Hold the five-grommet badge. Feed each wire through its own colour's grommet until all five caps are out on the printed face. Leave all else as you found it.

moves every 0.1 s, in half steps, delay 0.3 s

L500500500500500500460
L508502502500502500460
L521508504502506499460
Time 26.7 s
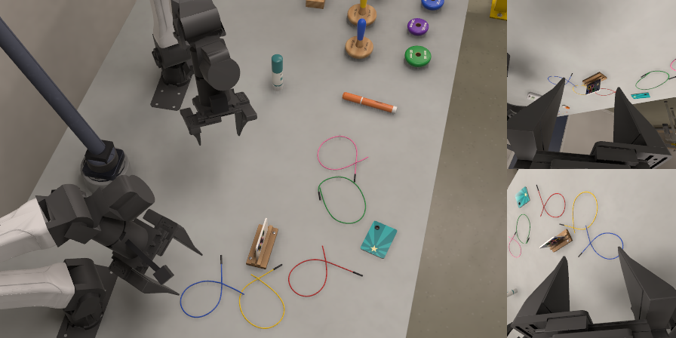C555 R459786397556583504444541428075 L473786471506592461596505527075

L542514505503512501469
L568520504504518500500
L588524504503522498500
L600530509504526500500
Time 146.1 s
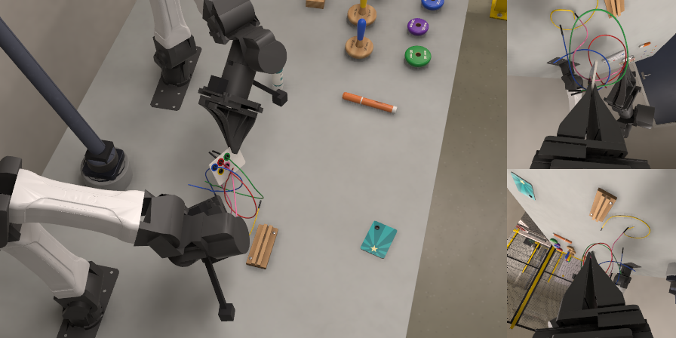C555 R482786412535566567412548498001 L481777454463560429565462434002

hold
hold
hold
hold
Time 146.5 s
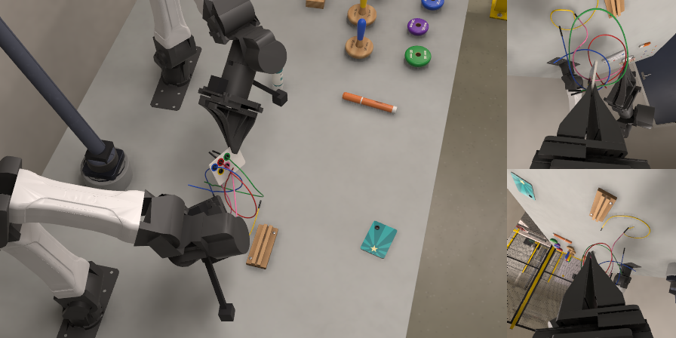C555 R482786412535566567412548498001 L481777454463560429565462434002

hold
hold
hold
R500506504505500501500
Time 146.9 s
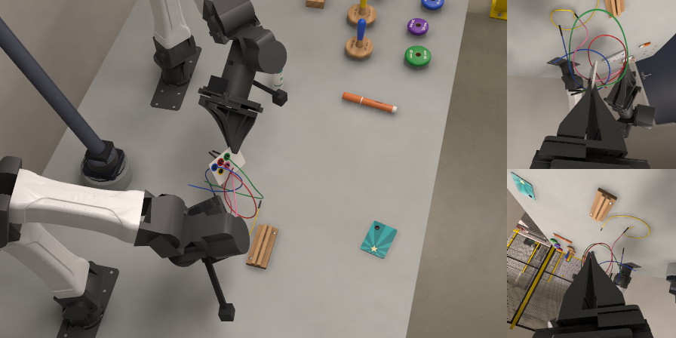C555 R482786412535566567412548498001 L481778454463560429565462434002

R499514510510500501500
R498522517514500504500
R500526523516498504500
R501528525518498503500
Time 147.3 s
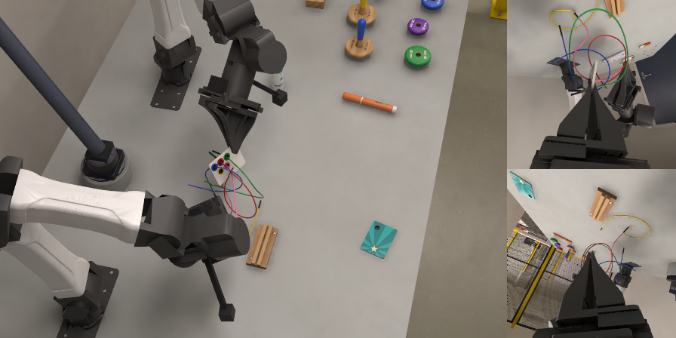C555 R482786412534565568412547499001 L481778454463560429565462434002

R502526524520500502500
R503524521518500503500
R503520517515500503500
R502512511
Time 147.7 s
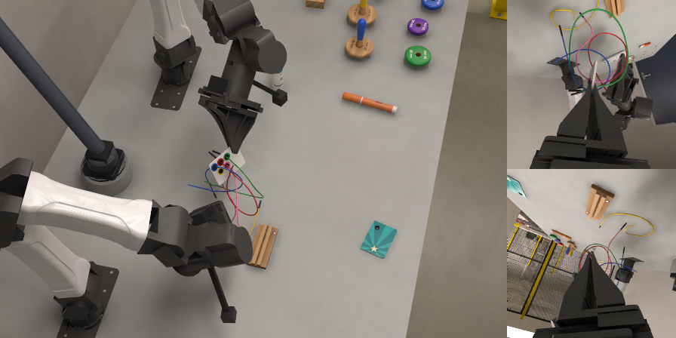C555 R482791416532559574411545503001 L481778455463560429565462434002

R500504507
hold
hold
hold
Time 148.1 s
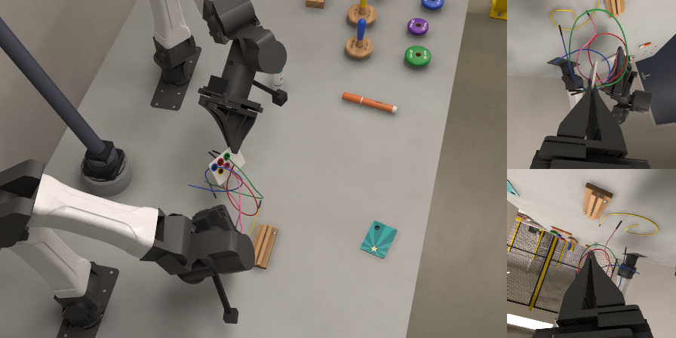C555 R482795419532553578410544507001 L481778455463560429565462434002

hold
hold
hold
hold
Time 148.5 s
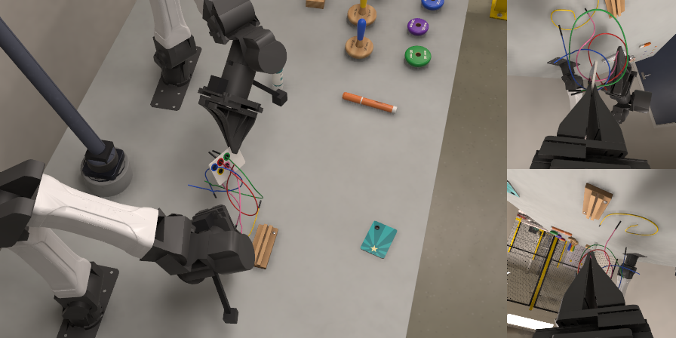C555 R482795419532553578410544507001 L481778455463560429565462434002

R501498502503500501513
hold
hold
hold
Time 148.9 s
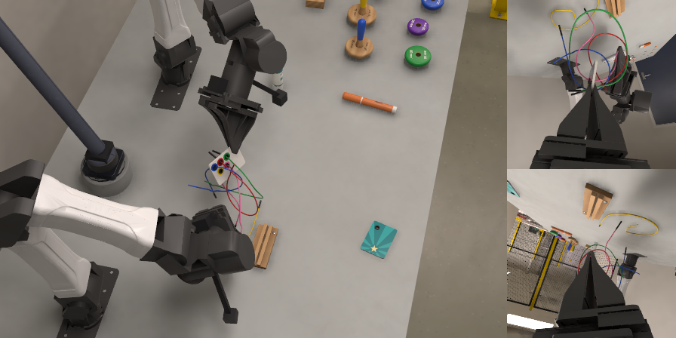C555 R482795419532553578410544507001 L481778455463560429565462434002

hold
R501496495
R503492485500500500500
R507484473498500504500
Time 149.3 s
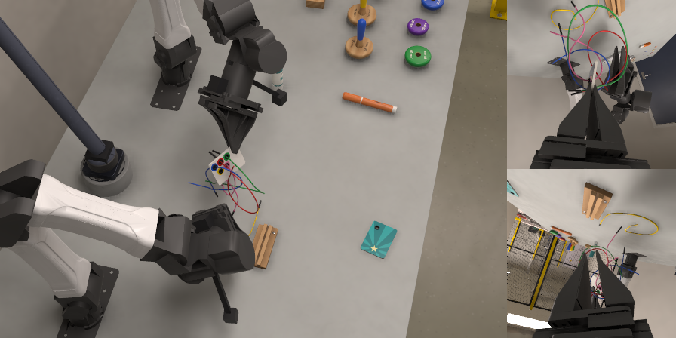C555 R482795419532553579410543507014 L481778455463560429565462434002

R512480470494500510500
R519476489488502519500 L496488500
R524478514481506527500 L494474501
R525480531476508530500 L492460507501502502500
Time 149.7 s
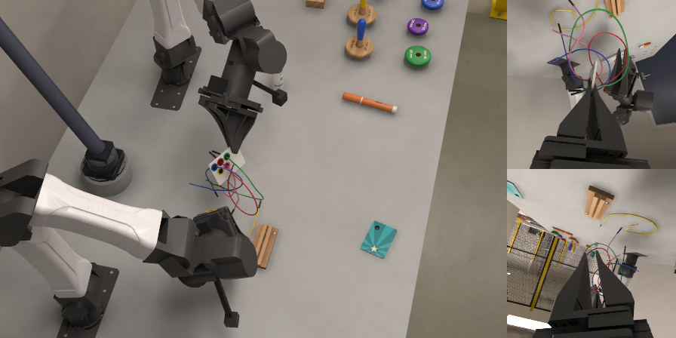C555 R483793415531555578410542507014 L481778455463560429565462434002

R522484541474510531500 L485456518500506504500
R516490551472514531500 L467466538501512509500
R510494557469516530500 L451480559501516513500
R502502559469520525500 L441490569500516516500
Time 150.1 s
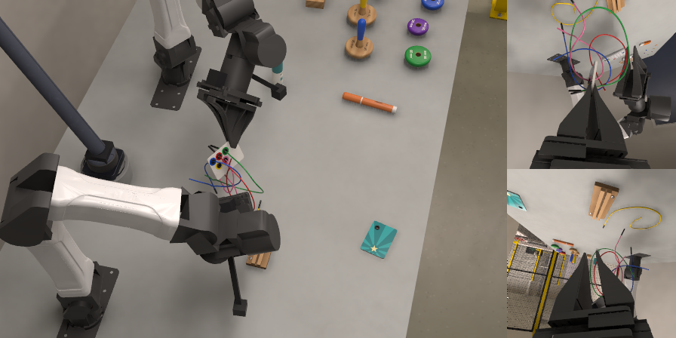C555 R488789418524568570404528506014 L480773455462561430565463433002

R494512561467522519500 L438492569498516517500
R491520563467524515500 L448496558497512515500
R490526562468524512500 L463496540495508512500
R491526561468524509500 L480496521
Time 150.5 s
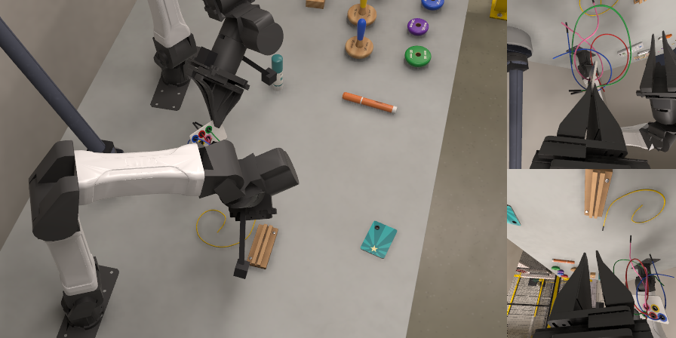C555 R490787428518581555402514511014 L473770465453559434561469428002

R490526559468524509500 L491496508498502504500
R490536546469520514500 L496498500
R488548528469514523500
R491548512475508524500
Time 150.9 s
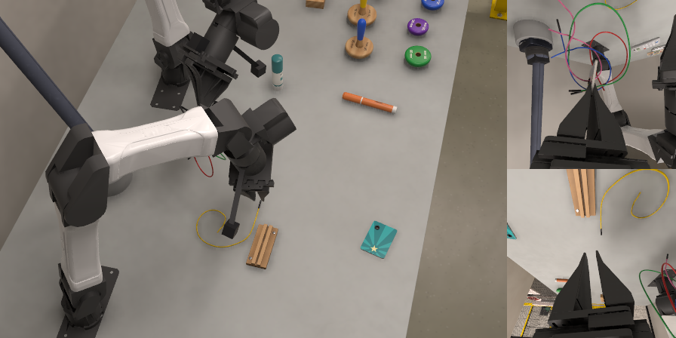C555 R489792441518593532404510525014 L465770474445555437559473424002

R496538505483504522500
R498524501489502513500
R499510498
hold
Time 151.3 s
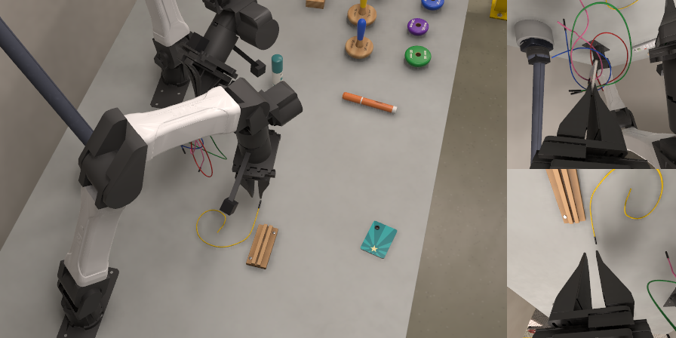C555 R487800447508599514405503532014 L465770474444555437559473424002

hold
hold
hold
hold
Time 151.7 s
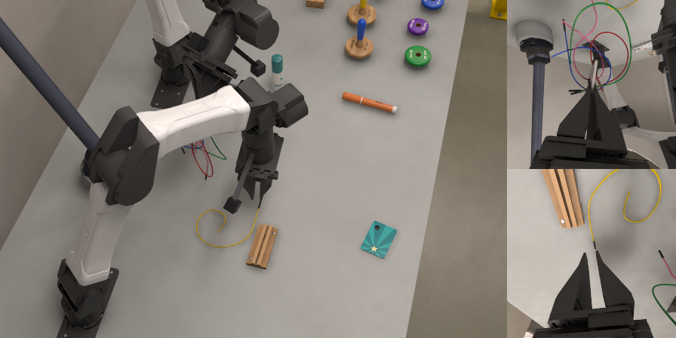C555 R487802447504599511405501532014 L465770474444555437559473424002

hold
hold
hold
hold
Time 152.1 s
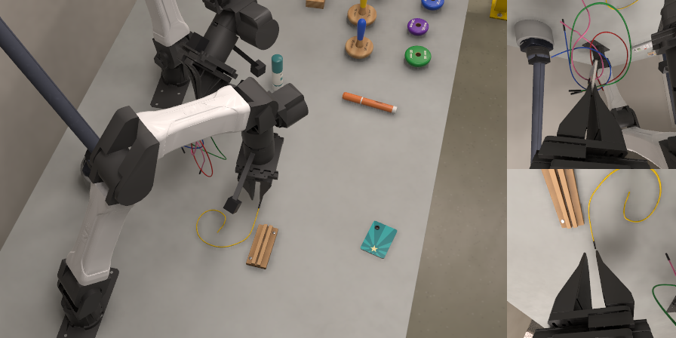C555 R487802447504599511405501532014 L465770474444555437559473424002

R497512495
R495526491500500500500
R492542486
R492550482500498500500
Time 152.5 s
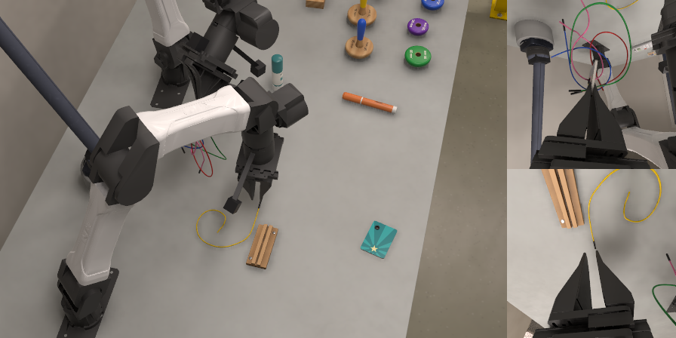C555 R487802447504599511405501532014 L465770474444555437559473424002

R493548483
R495542487
R496534493502498499500
R498528497
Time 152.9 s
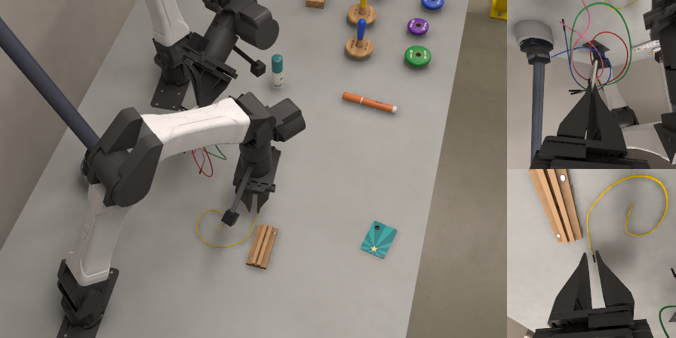C555 R486810444503599511405500531014 L465770474444555437559473424002

R500524500
R503520501
R503514501
R501512502
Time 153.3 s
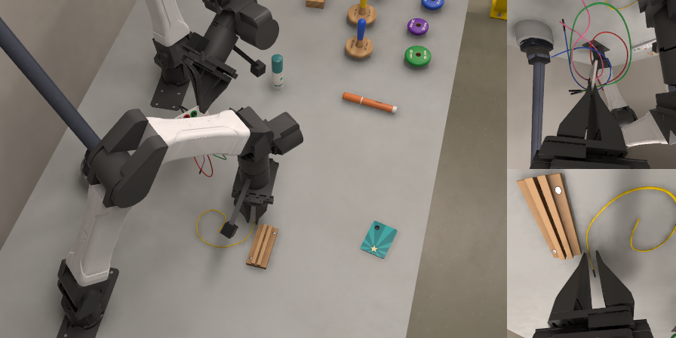C555 R485817443504599511405500531014 L465770474444555437559473424002

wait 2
R501510502500498500497
R500508500
hold
R503508501500498500497
hold
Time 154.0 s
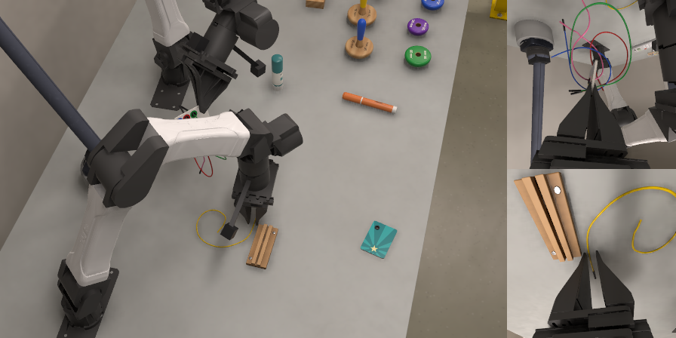C555 R485818443504599511405500531013 L465770474444555437559473424002

R503508501500498500497
hold
R503508501500500500497
hold
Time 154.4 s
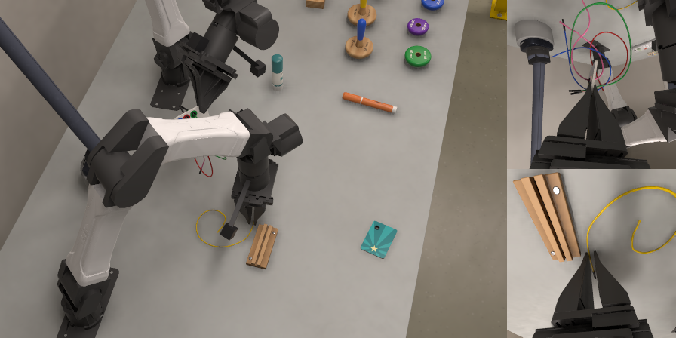C555 R485818443504599511405500531009 L465770474444555437559473424002

hold
hold
R502496499
R502482499501500497500
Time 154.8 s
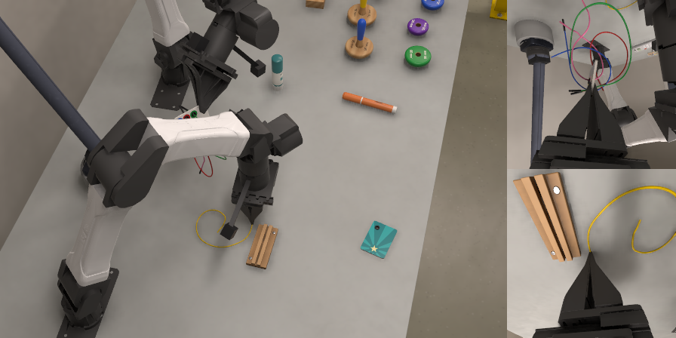C555 R485818443504599511405500531000 L465770474444555437559473424002

R502456492506500490500
R501434486513498479500
R497418479516492468500
R493414476515482459500
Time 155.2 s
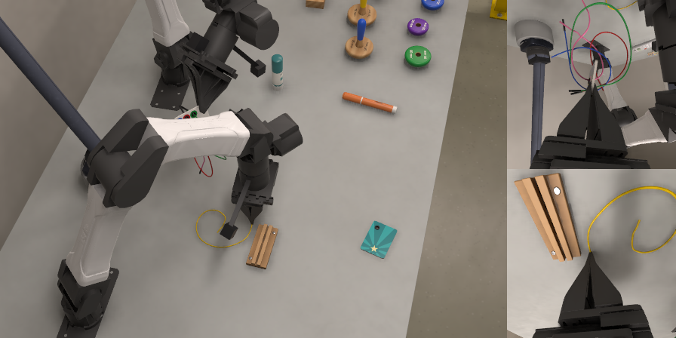C555 R485816442504599511405500531000 L465770474444555437559473424002

R489418477509468453500
R484426477504456451500 L501498497
R481432476497450451500 L508500490
R481436476493450448500 L519502482
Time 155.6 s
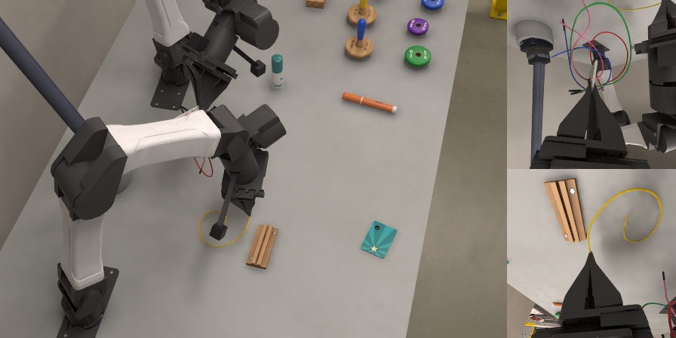C555 R484805440518597519405512529000 L465770474444555437559473424002

R482438478492452447500 L538508466
R481438479489454446500 L554512454
R481436479487458445500 L565512448
R481434479486460444500 L564510451
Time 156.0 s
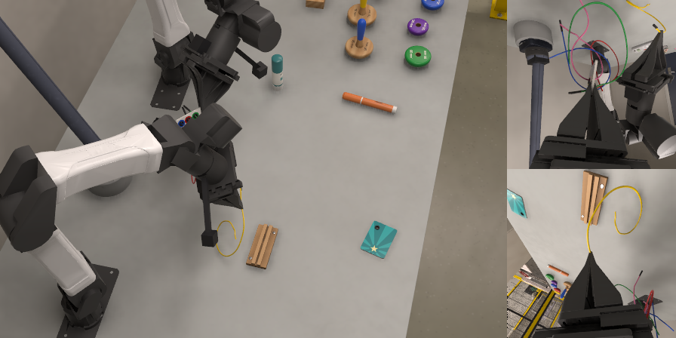C555 R481791435540587529409541503000 L466770473444555438559473424002

R483436480484462442500 L552508458
R484438481484466445500 L536506467
R493454495486474457500 L520504479
R503468512491482468500
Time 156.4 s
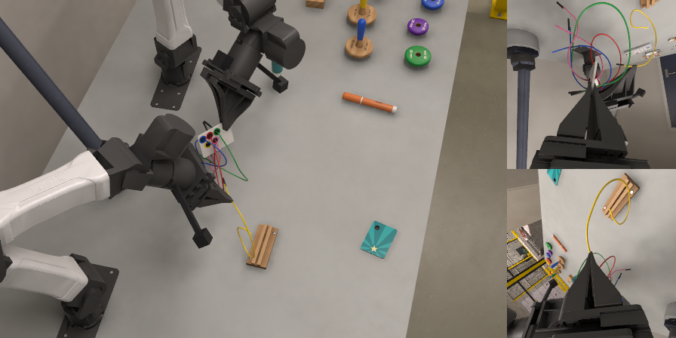C555 R476777431560570539435571472000 L477773464444555438559474424002

R510484524494490482500
R513494527
R510498517
R507496508
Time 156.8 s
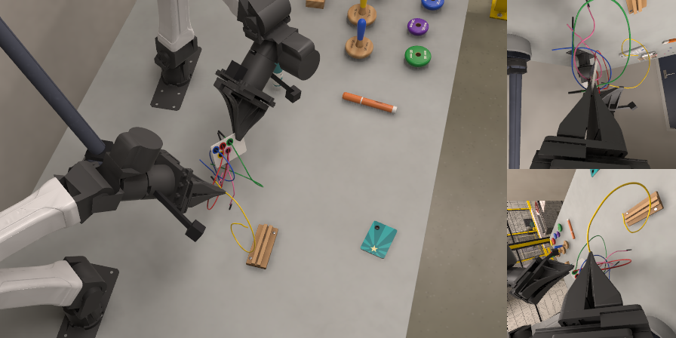C555 R474768430570555545464582456000 L482774461444555438559474424002

R504496502501500497500
hold
hold
hold
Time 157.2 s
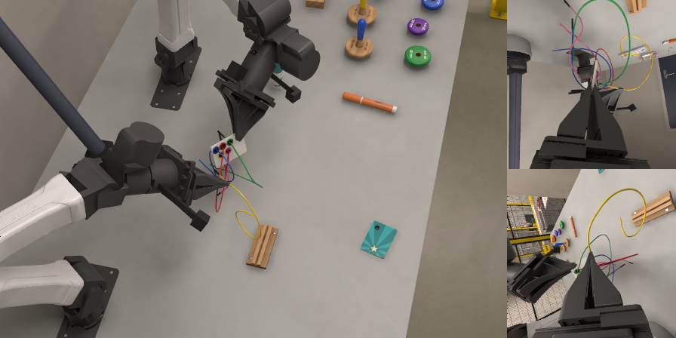C555 R476768433571554546467582454000 L482774461444555438559474424002

hold
hold
hold
hold
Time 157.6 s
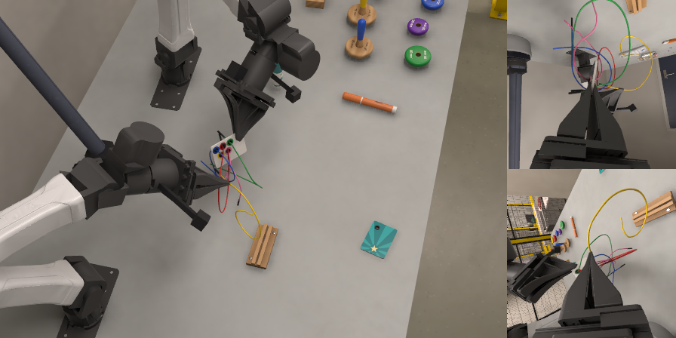C555 R476768433571554546467583454000 L482774461444555438559474424002

hold
hold
hold
hold
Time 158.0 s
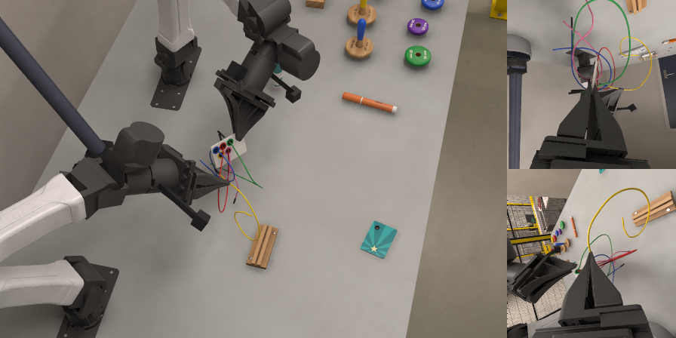C555 R476768433571554546467583454000 L482774461444555438559474424002

hold
hold
hold
hold
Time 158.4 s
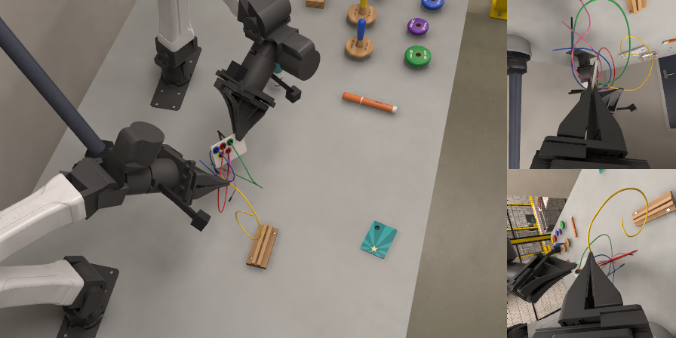C555 R476768433571554546467583454000 L482774461444555438559474424002

hold
hold
R509494492
R517492481499500498500
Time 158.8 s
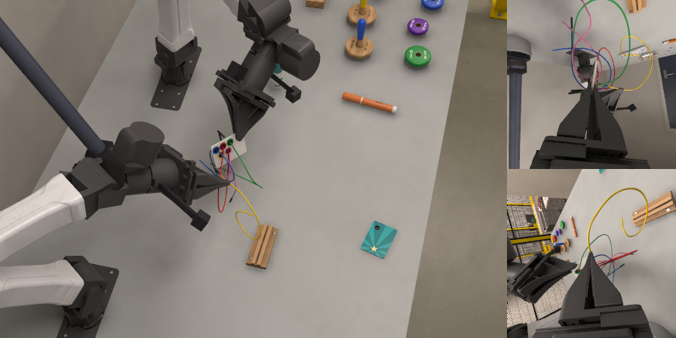C555 R476768433571554546467583454000 L482774461444555438559474424002

R521486476
R519480473
R507472477498500501500
R495466484499498503500
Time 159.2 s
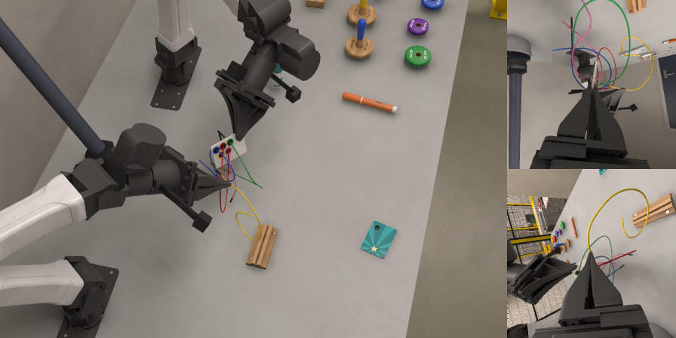C555 R477768431571553546467583454000 L482774461444555438559474424002

R491472493502494508500
R491484501504488514500
R495498503507484519500 L498496497495500503500
R496508505509480523500 L496496498497498506500
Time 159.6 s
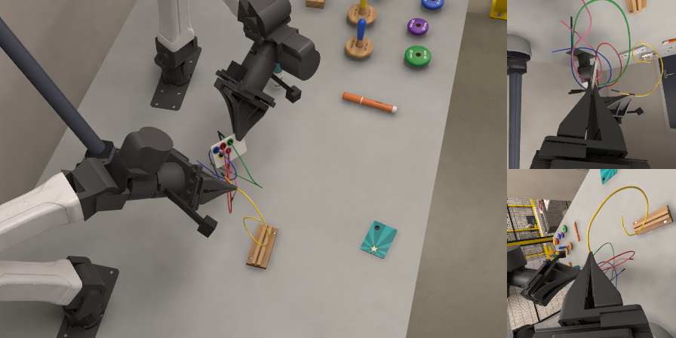C555 R479763427571554546467583454000 L482774461444555438559474424002

R497512506512480525500 L491498501498496513500
R497512506517482525500 L485498502499494519500
R497510506518484522500 L480498505502494524500
R496508505517486518500 L478498506502492527500
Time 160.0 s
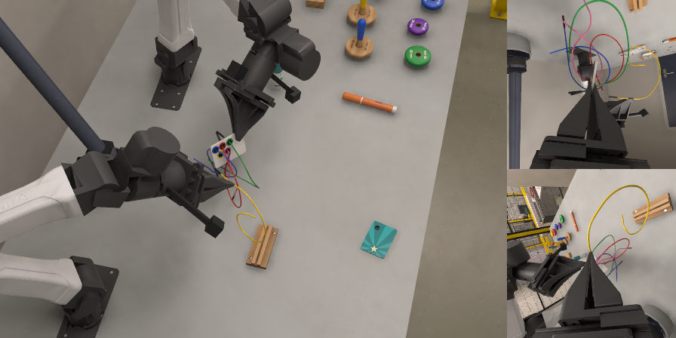C555 R479761428560559554463581454000 L482774460444553437560474424002

R496506505514488515500 L478500506503490528500
R496504505511492510500 L478500506503490528500
R497502502506494506500 L479498508502492527500
L481496507501492522500
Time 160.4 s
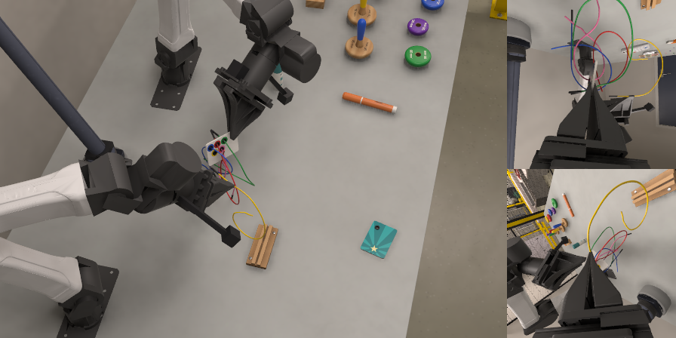C555 R478764429545560566456580459000 L479774461439546435566483426002

L484498505501494518500
L489498502501496513500
hold
hold
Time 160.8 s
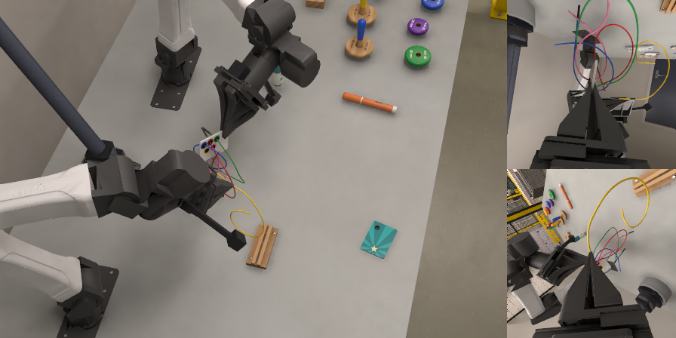C555 R478764429540558571454579461000 L475774463436538433571496430002

hold
hold
hold
hold
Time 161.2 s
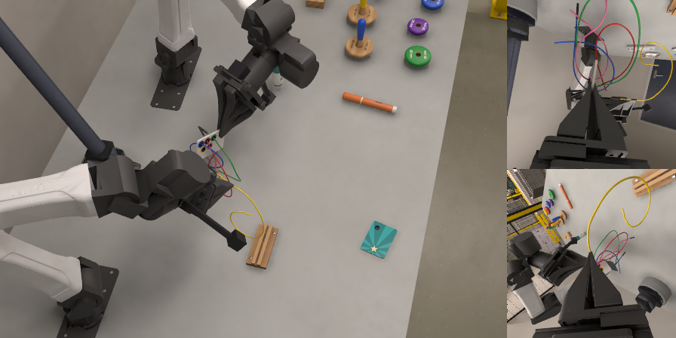C555 R478764429540558571453579461000 L474774463435535433572500430002

hold
hold
hold
hold
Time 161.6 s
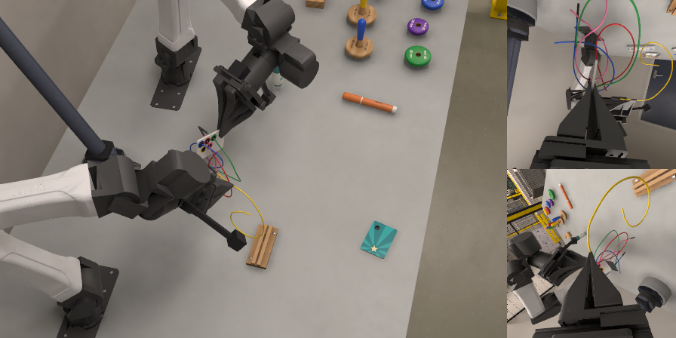C555 R478764429540558571454579461000 L474774463435535433572500430002

hold
hold
hold
hold
